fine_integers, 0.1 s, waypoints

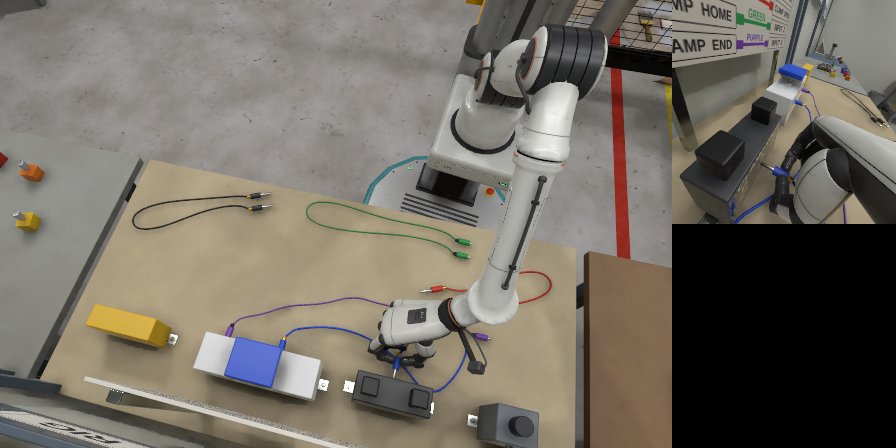R 703 -31 855, 33 5 -94, 16 -99 0, 0, tips 26 51 154, 26 80 157, 10 65 88, -15 62 79, -31 59 71. Base. Camera 877 -101 1875, -40 -16 -90, -35 94 -1
70329,-3071,85455,-30586,-2403,-5279,0,2607,5144,15399,2578,8002,15684,951,6458,8830,-1451,6158,7880,-3143,5925,7146,0,0,0

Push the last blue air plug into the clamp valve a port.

70710,-3041,85481,-30577,-2399,-5333,0,2746,6141,14900,2759,6942,15132,996,6452,8765,-1472,6185,7849,-3120,6064,6995,-4,0,0
